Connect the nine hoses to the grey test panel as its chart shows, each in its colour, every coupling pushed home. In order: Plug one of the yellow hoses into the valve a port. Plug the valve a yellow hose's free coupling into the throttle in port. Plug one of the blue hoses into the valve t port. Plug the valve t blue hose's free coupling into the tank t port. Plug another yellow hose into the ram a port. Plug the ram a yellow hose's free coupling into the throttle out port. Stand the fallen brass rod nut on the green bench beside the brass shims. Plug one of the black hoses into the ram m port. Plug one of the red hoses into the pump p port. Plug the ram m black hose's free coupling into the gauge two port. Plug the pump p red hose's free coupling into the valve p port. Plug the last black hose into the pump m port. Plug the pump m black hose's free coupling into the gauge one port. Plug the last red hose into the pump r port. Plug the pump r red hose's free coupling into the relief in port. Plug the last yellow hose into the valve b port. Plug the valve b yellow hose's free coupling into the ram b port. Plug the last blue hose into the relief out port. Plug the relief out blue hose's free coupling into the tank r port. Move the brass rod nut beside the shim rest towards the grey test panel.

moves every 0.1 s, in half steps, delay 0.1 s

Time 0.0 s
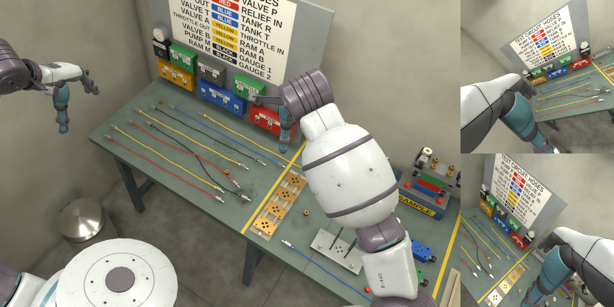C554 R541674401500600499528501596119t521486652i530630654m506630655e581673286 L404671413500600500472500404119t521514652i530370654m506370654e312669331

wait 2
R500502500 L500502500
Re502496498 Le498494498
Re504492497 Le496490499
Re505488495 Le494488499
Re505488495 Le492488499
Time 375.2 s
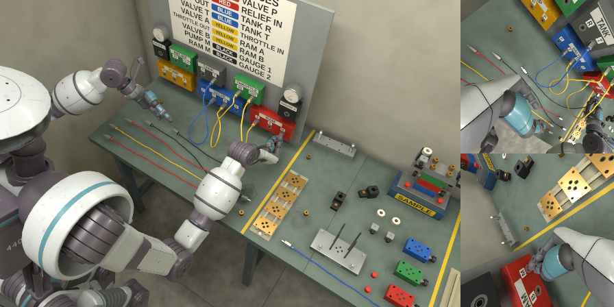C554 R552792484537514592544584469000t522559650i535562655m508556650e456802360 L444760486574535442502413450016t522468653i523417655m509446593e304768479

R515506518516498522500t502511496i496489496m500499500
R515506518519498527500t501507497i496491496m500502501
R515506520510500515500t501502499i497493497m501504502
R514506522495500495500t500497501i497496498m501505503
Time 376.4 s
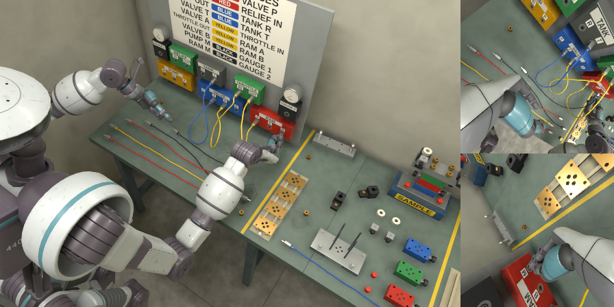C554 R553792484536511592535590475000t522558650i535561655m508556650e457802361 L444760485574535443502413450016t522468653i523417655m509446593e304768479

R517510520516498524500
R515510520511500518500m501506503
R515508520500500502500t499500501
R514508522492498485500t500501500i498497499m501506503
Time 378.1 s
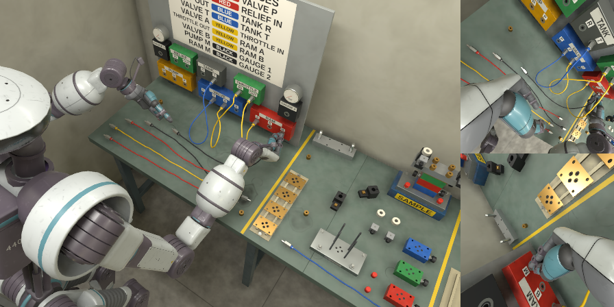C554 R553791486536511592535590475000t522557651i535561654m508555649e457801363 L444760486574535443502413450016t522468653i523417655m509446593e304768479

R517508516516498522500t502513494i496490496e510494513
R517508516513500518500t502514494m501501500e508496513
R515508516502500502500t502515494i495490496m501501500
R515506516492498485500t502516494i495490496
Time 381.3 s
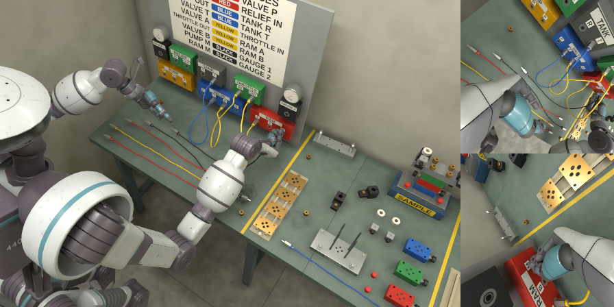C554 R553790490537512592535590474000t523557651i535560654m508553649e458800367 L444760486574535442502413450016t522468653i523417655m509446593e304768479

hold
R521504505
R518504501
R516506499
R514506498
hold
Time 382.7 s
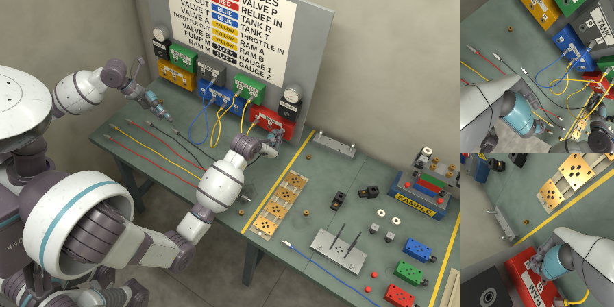C554 R552790490537512592536590474000t523558651i536561655m508554649e457801366 L444760486574535442502413450016t522468653i523417655m509446593e304768479

hold
hold
R500500500
hold
hold
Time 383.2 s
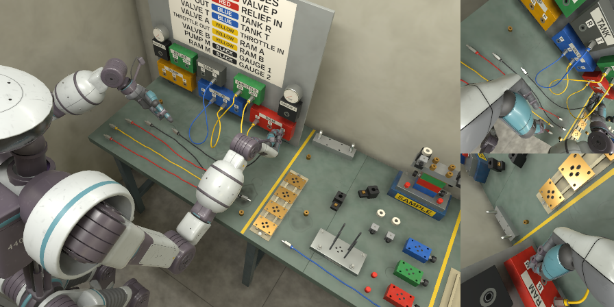C554 R552790490537512592536590474000t523558651i536561655m508554649e457801366 L444761486574535442502413450016t522468653i523417655m509446593e304768479

hold
R510504498
R516506497500498500500t502519491i494488495m499500499
R516506497t500497498i498503499m501514502
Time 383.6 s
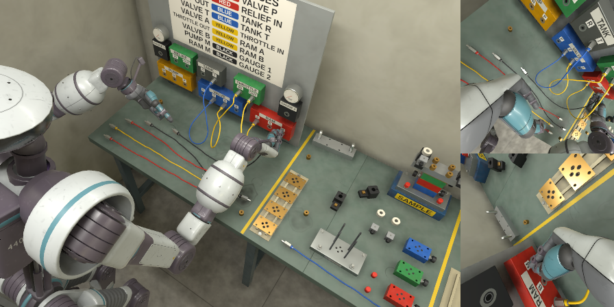C554 R553790490537512592536590474000t523558651i536561655m508554649e457801366 L444760486574535442502413450016t522468653i523417655m509446593e304768479

Rt499476502i500519501m501529505
Rt499471503i499524500m501526505
Ri500526501m501529508
Ri500527500m502535508
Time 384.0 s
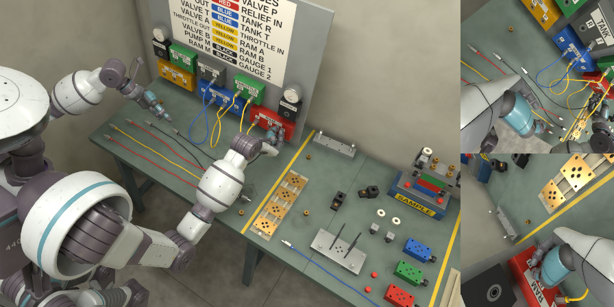C554 R552787490536511592536590475008t522538652i534569652m507564648e458800367 L443760486574535443502413450016t522468653i523417655m509446593e304767479

R515530495i500528501m502537507
R513534478500498500500i499529502m502538506
R511540458i498528503m503535505
R510536446i496525502m504522502e492518440
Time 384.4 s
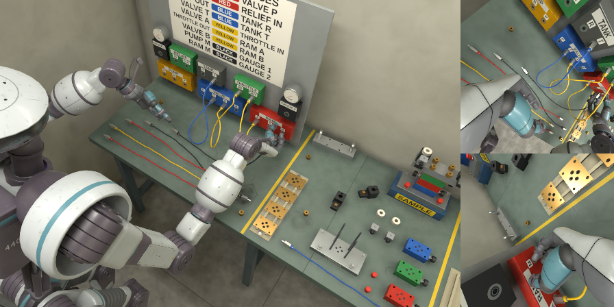C554 R553788487537512592536589474041t521529653i535582651m506599655e458800366 L443761486574535442502413451016t522468653i523417655m509446593e303768478

R496514452i497512502m503498500e493512444
R493496455504498497500i501490501m500482499 L496496499500500500500
R490500461i502484501m499480499 L494500499
R496504476i502487500m499486499
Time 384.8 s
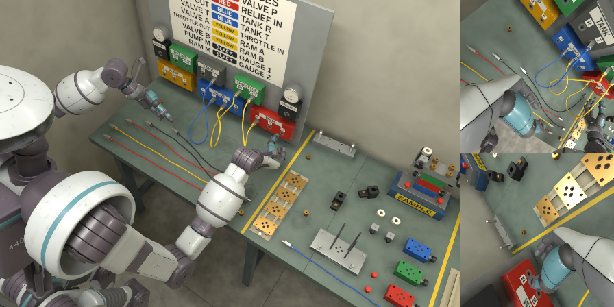C554 R553791478536511593537590475052t521529653i532600654m510602656e456804355 L445760486574535442502413450016t522468653i523417655m509446593e304768479

hold
Ri500497500m500497500
hold
R497500496m500498500
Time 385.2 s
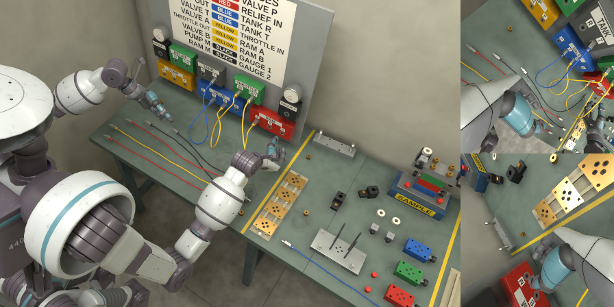C554 R553792475536511593537590476038t521529653i534587655m509587655e455804352 L445761486574535442503413451016t522468653i523417655m509446593e304768479

R501494482t500504500i500496500m500496500
R506488463500498500500t501508498i500496499m500495498
R507478442498492500500t500501500i500499500m500498500
R501472431496484501500t500502500i500499500m500498500e535496426
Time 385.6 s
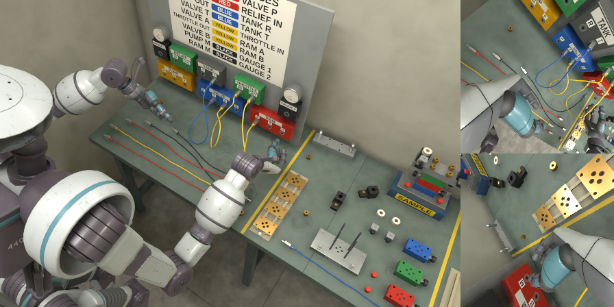C554 R553790470534511593537590476028t522534653i534583654m509583654e456804349 L444761486574535442503413451016t522468653i523417655m509446593e304768479

R493470434494476499500t501512497i499494498m499494498e549490413
R487468441494468499500t500499500i500499500m500501500e555482412
R482470448494464499500t500497501m500502501e555478414
R482470450494464499500e556472418
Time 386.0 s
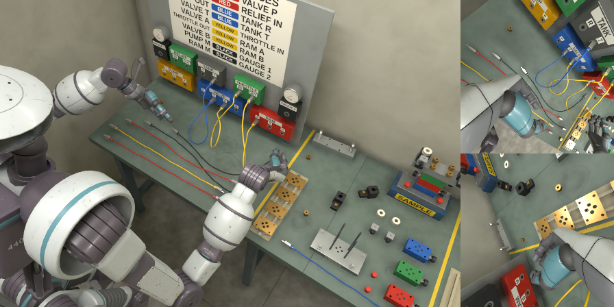C554 R551783456517515597542589480023t522538652i533581654m509581654e464803333 L444760486574535442502413451016t522468653i523417655m509446593e304768479

R484474450492466499500
R484472454494468499500t500499500
R488480463496474501500
R492486477496480501500
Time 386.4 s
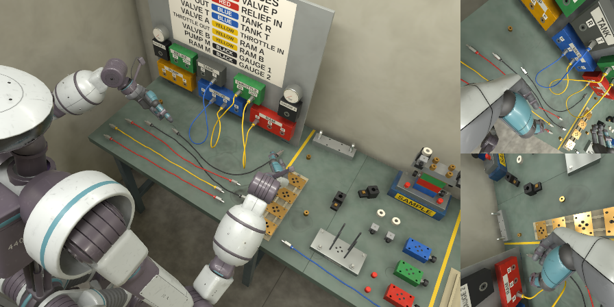C554 R546777446495519598546587486029t521533653i533583654m509583655e475797318 L444761486574535442503413451016t522468653i523417655m509446593e304768479

R494494489
hold
hold
hold
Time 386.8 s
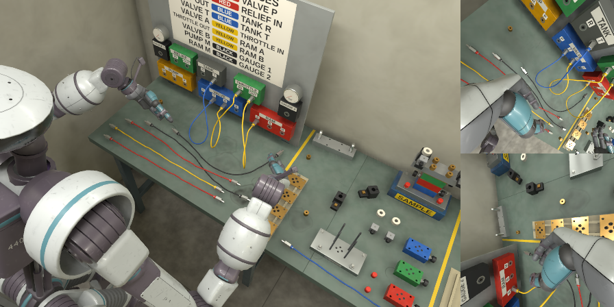C554 R545776444488520597547587487029t521533653i533583654m509583655e478794313 L444761486574535442503413451016t522468653i523417655m509446593e304768479

Ri500501500
Rt500495501i500507502m500496497
Rt500481503i497522504m498481483
Rt500467502i492536501m498472460
Rt500465498i489536496m500480454
Rt500472496i493524495m501493460
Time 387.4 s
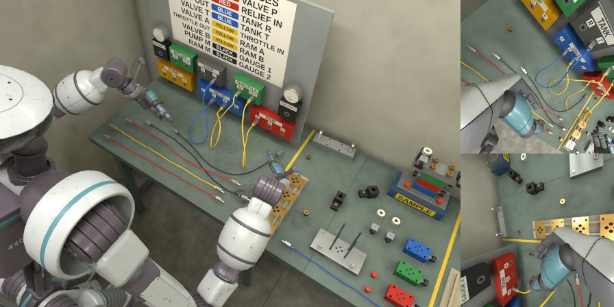C554 R545776444488520597547587487043t521521656i532599658m507569643e478794313 L444761486574535442503413451016t522468653i523417655m509446593e304768479

Ri495510496
Rm501499490
hold
Ri500501500
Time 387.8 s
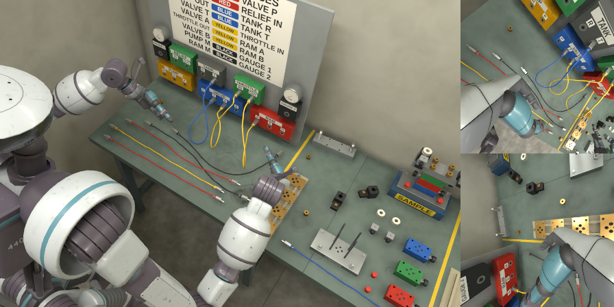C554 R545776444488520597547587487084t521487652i522629653m508555595e478794313 L444761486574535442503413451016t522468653i523417655m509446593e304768479

Rm500500499
R500500500500498498500t500507501i500490502 L504502497
R502498502497494494500t500511501i500486502 L516508487500502502500
R502498502494490487500t500513501i500486501 L530514475
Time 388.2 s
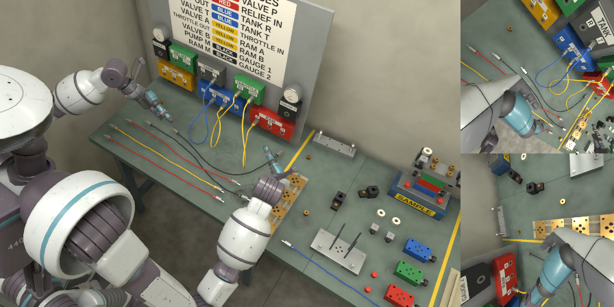C554 R545776444488520597548587488082t521488652i522627653m509554593e478794313 L444761486574535442503413451016t522468653i523417655m509446593e304768479

R503498504491484479500t500511500i500489500 L548522460501504504500
R503500504488478476500t500511500i500490500 L562532447501506506500
R503498504488476474500t500511500i500490497 L570534442501506506500
R503498504487476472500t500510498i500490492 L570534442501504506500
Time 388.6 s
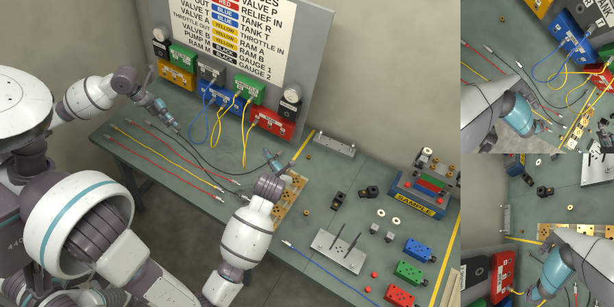C554 R545776445480529594560579489058t521504653i522609655m509554593e484791311 L454766478571537440503413450016t522468653i523417655m509446593e314771479

R503496504487476472500t501510491i502490486 L566532443501504506500
R501496504487476472500t502511484i503491484 L560528448501504504500
R501496506487476472500t502509483i502491489 L546522460501504504500
R501496506487476472500t501507489i501491495 L530516473
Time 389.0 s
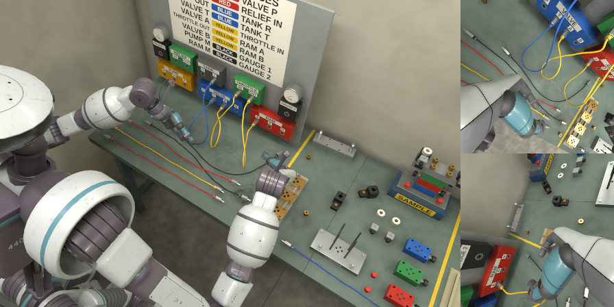C554 R545776445471542586577563495035t523519644i524594640m509554593e493784307 L468773466567540438505414450016t522468653i523417655m509446593e330776477

R499496506489476471500t500508495i500497499 L514506488
R499498504489476471500t500509499i500496500
R497496507488476474500t500500502i500499500e536464486
R499494506488478474500t500500501i501494498m500500498
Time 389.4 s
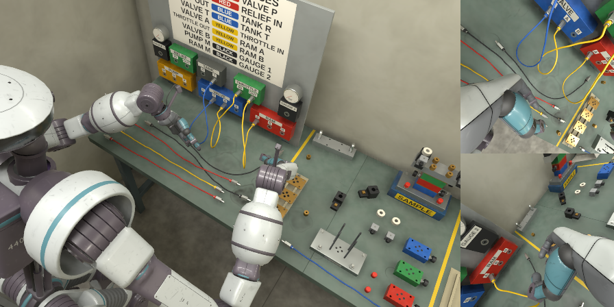C554 R545776446467556576589545505022t524529634i525587635m509554593e500778304 L472775462566541437505414450016t522468653i523417655m509446593e334777476

R499496506487478472500t500499499i500498500m499500500
R499500506487476472500t500504498i500498500m500500501 L500502500
R499496506487476472500t501506497i501496499m500499500
R499496506487476472500t501513496i502488496m500500496
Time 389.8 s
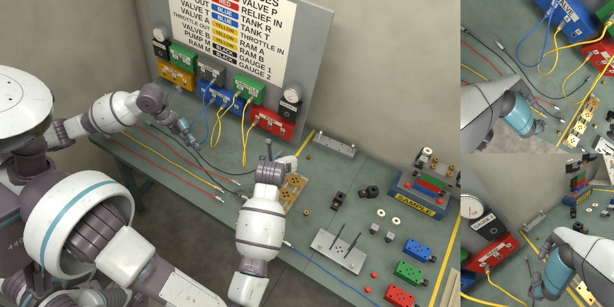C554 R545776447468569564595527518019t524530634i526584635m508554593e507770302 L472775462566541437505414450016t522468653i523417655m509446593e334777476

R497496507487476472500t500501501i500501501m500500501
R497498507488476474500i499505502m500500502
R497498507488476474500
R497498507487476472500t500498500
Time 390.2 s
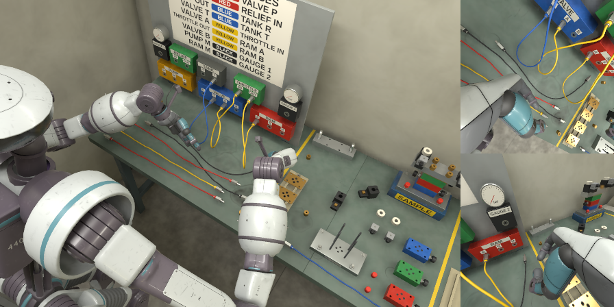C554 R544776448473580553594511532009t524537632i526579634m508554592e513764302 L472775462566541437505414450016t522468653i523417655m509446593e334777476

R495498507489476471500
R495498507489476471500
R495500505488478474500
R497498505488478474500
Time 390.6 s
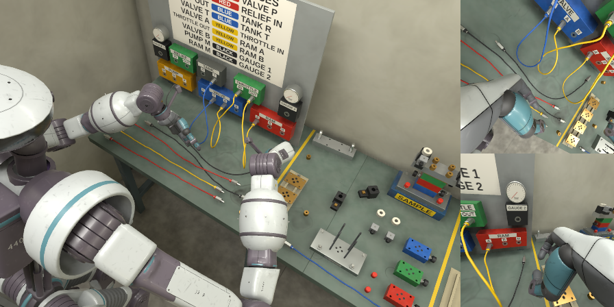C554 R544776449484590540586493550015t524533633i526583635m508554593e518758302 L472775462566541437505414450016t522468653i523417655m509446593e334777476

R495498507487476472500
R497498507487476472500
R497500507490474473500
R495504507490474473500
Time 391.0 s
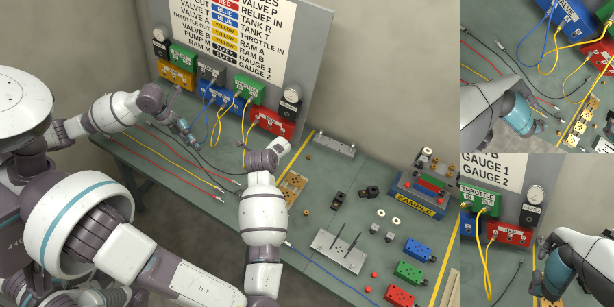C554 R544776450497595530574482565015t524533633i526583635m508554593e521753303 L472775462566541437505414450016t522468653i523417655m509446593e334777476

R497504507492472475500
R497506509492470477500
R499508508492470477500
R500510510495470479500
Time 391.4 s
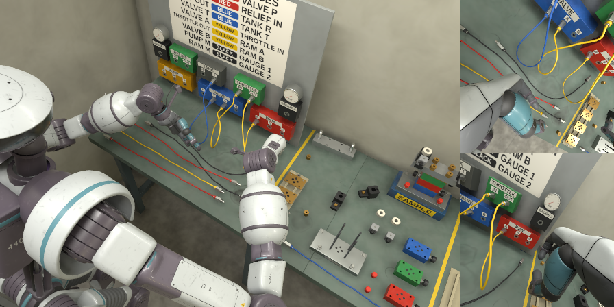C554 R544777451509596525557475578015t524533633i526583635m508554593e524749302 L472775462566541437505414450016t522468653i523417655m509446593e334777476

R500512510497468480500
R502512510497466482500
R502514512497464482500
R502514512497464484500
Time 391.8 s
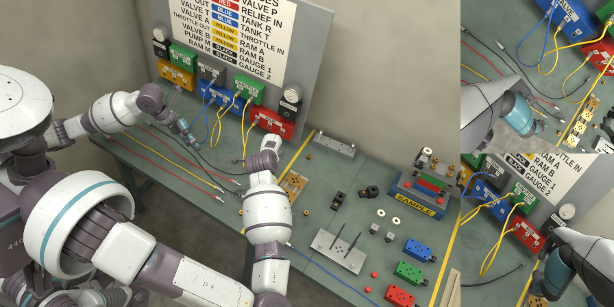C554 R544779453520595525529470591015t524533633i526583635m508554593e527744301 L472775462566541437505414450016t522468653i523417655m509446593e334777476

R504516512496464486500
R506514513496464488500
R504514514494464491500
R504514514492464491500
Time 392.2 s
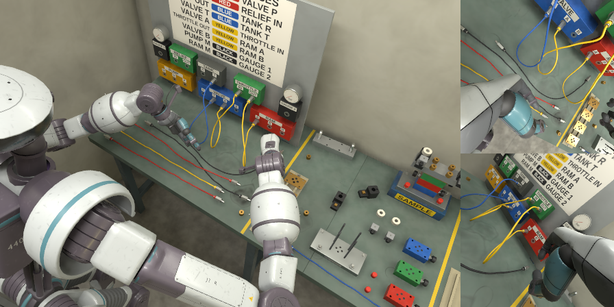C554 R544782456523593527503471596015t524533633i526583635m508554593e530737302 L472775462566541437505414450016t522468653i523417655m509446593e334777476

R504516514492462491500
R504516514491462493500
R506514513489464494500
R505514515487464494500
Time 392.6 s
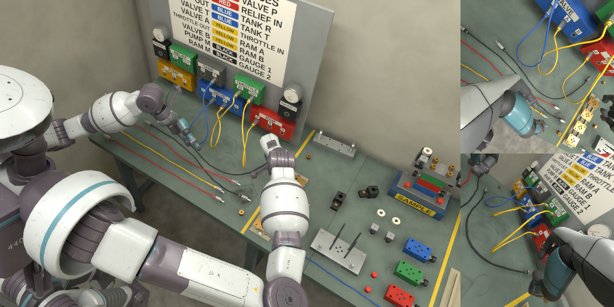C554 R545786459522593529472478593015t524533633i526583635m508554593e534733307 L472775462566541437505414450016t522468653i523417655m509446593e334777476

R505516515487464496500
R505514515485462496500
R506516515485462496500
R510520523487466496500
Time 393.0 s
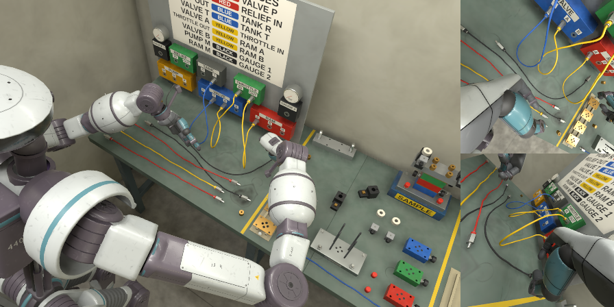C554 R546789462518595526447488584015t524533633i526583635m508554593e535735318 L472775462566541437506414449016t522468653i523417655m509446593e334777476

R525536543487472496500
R538550563489478498500
R546558574494488499500e489524611
R548558571498496498500e488518599
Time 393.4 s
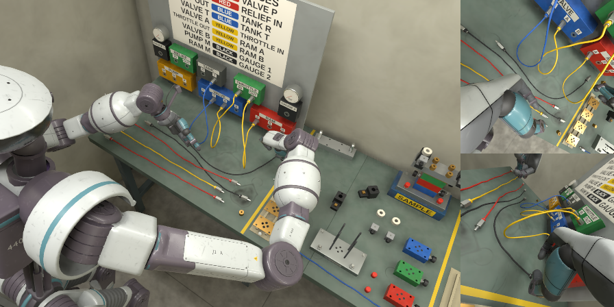C554 R551796471515596522429495570015t524533633i526583635m508554593e534740336 L472775462566541437506414449016t522468653i523417655m509446593e334777476

R539544554
R526530534
R515512516
R505504505
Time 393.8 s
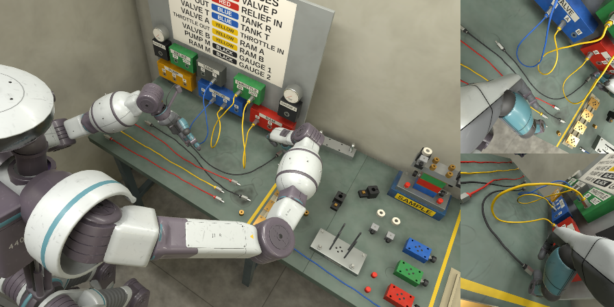C554 R559806483514597521427496569015t524533633i526583635m508554593e531743354 L472775463566541437506414450016t522468653i523417655m509446593e334778476

hold
hold
R502516502
R505530505500502498500
